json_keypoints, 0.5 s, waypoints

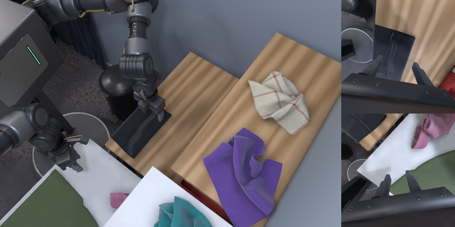R 415 -154 921, 18 -4 -98, 74 -66 16, 41. L 541 146 888, 0 0 -100, 98 -19 0, 80. Base. Camera 857 -269 1842, -23 41 -88, 90 44 -3
{"right": {"points": [394.0, -149.3, 1039.4, 392.6, -133.7, 916.6, 437.4, -173.8, 926.0]}, "left": {"points": [540.7, 146.4, 1007.8, 589.9, 136.6, 887.9, 491.8, 155.9, 887.7]}, "base": [0.0, 0.0, 0.000]}

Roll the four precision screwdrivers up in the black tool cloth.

{"right": {"points": [393.4, -149.4, 1040.0, 392.3, -133.3, 917.3, 437.2, -173.2, 926.7]}, "left": {"points": [541.5, 132.5, 994.5, 590.8, 122.8, 874.6, 492.6, 142.0, 874.4]}, "base": [-0.1, 0.0, 0.001]}
